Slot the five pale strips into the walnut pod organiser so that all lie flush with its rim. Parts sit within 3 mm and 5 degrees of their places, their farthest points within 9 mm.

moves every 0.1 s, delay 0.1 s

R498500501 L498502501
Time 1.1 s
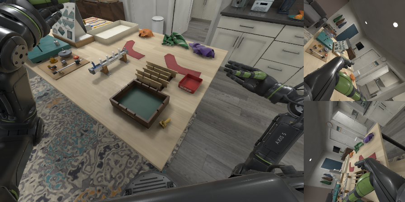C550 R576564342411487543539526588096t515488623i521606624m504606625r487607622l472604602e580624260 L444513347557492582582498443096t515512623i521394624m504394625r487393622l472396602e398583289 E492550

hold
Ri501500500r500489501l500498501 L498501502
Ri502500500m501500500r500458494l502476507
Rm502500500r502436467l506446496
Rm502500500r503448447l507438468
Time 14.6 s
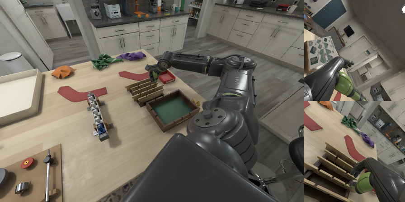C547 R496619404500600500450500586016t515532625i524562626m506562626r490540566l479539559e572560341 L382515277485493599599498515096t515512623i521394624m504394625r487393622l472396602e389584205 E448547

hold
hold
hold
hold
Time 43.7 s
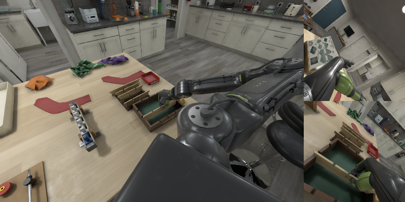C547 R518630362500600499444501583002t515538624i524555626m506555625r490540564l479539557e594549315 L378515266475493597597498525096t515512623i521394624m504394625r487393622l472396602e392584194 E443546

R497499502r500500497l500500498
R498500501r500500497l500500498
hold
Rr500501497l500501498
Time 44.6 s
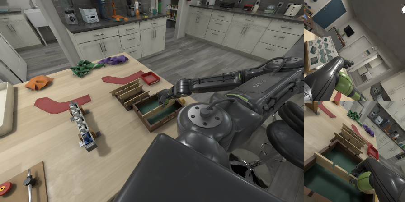C547 R517629363499600500443500582001t515538625i524554626m506554625r490541557l478541551e594548316 L378515266475493597597498525096t515512623i521394624m504394625r487393622l472396602e392584194 E443546

R500500500502501503500
R500500501502500504500m500495498r500502499
R499500501502500503500
R499500500502501502500
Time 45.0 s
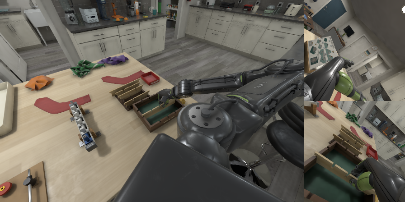C547 R517629364495600502444496582001t515538625i524554626m507554625r490543556l478542551e595549314 L378515266475493597597498525096t515512623i521394624m504394625r487393622l472396602e392584194 E443546

hold
R500501498500500500500
hold
hold
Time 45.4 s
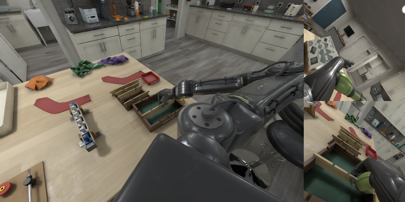C547 R516629364494600503444494583001t515538625i524554626m507555626r490543556l478542551e595550313 L378515266475493597597498525096t515512623i521394624m504394625r487393622l472396602e392584194 E443546

R500502499500500501500
R500504499500501501500
R500505499
R500506499
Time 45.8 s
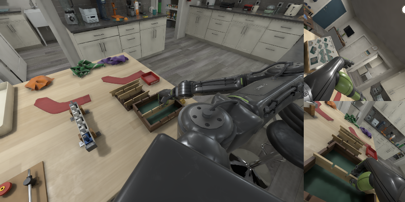C547 R516630364493600503445494583001t515538625i524554626m507555626r490543556l478542551e595551313 L378515266475493597597498525096t515512623i521394624m504394625r487393622l472396602e392584194 E443546

R500508499
R500508498
R500507498
R500506499
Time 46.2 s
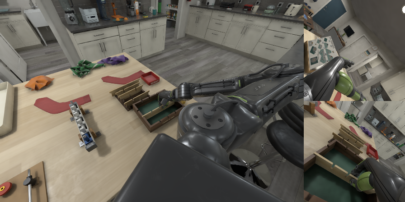C547 R516633364493600503445494583001t515538624i524554626m507555626r490543556l478542551e595552314 L378515266475493597597498525096t515512623i521394624m504394625r487393622l472396602e392584194 E443546

R500504499
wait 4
Rt501509497i499495498m499496498
Rt500503499i500498499m500499499
Rt500499500i500501500m500501500
Rt500497500i500503500m500503500
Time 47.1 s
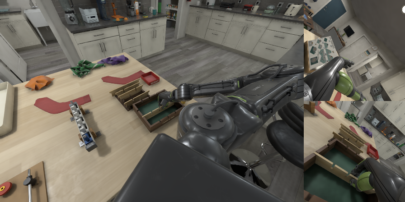C547 R516634364493600503445494583003t515537625i524555626m507555625r490543556l478542551e595553315 L378515266475493597597498525096t515512623i521394624m504394625r487393622l472396602e392584194 E443546

Rt500495500i499505500m500505500
Rt500492500i500512501m500508500r500498504l501498504
Rt500496500i500507500m500505500l500499503
Ri500502499r500498507l501498506
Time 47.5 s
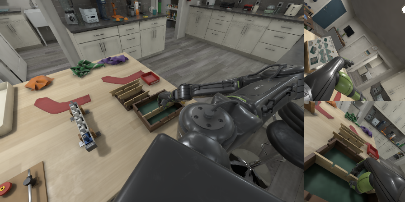C547 R516634364493600503445494583016t515531625i523563627m507562625r490542558l478541552e595553315 L378515266475493597597498525096t515512623i521394624m504394625r487393622l472396602e392584194 E443546

R500500498r500499504l500499503
Rr500500504l500500502
Rr500500502l500500502
Rr500500502
Rr500500502
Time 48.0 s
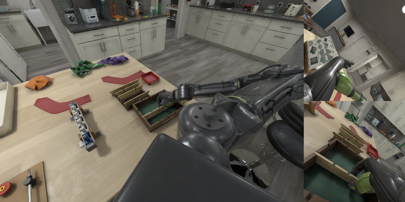C547 R516634364493600503445494583017t515531625i523562625m507563626r490541564l478540557e595553314 L378515266475493597597498525096t515512623i521394624m504394625r487393622l472396602e392584194 E443546

Rl501500502
Rr500499501
R500500499r500499501
R500496499
R500489499
R498478499e504487493
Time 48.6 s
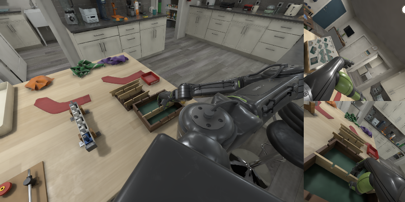C547 R516633364493600503445494583017t515531625i523562625m507563626r490540566l479539559e595552314 L378515266475493597597498525096t515512623i521394624m504394625r487393622l472396602e392584194 E443546

R495469501e502486494
R485473507
R472483514500498499500
R461492523500498498500
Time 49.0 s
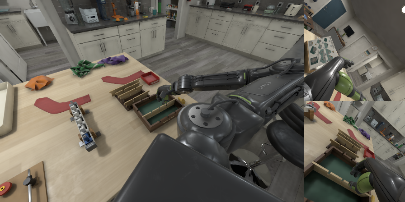C547 R513621366493600503445494583017t515531625i523562625m507563626r490540566l479539559e595548314 L378515266475493597597498525096t515512623i521394624m504394625r487393622l472396602e391584194 E443546

R454499528499498498500
R451501528499498498500
R451501527500498499500
R451500527500498499500
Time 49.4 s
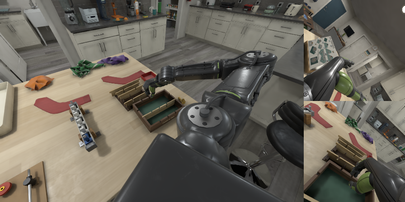C547 R495620377496600501442497581017t515531625i523562625m507563626r490540566l479539559e581551333 L378515266475493597597498525096t515512623i521394624m504394625r487393622l472396602e392584194 E443546

R452501527500497498500
R453504527
R455506526501498499500
R465507520501498499500e462505516
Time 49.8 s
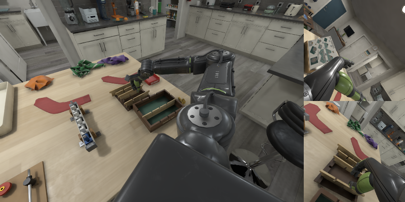C547 R473620390499600500439499579017t515531625i523562625m507563626r490540566l479539559e561557348 L378515265475493597597498525096t515512623i521394624m504394625r487393622l472396602e392584194 E443546

R477506513501499499500
R489503506
R498502501
hold
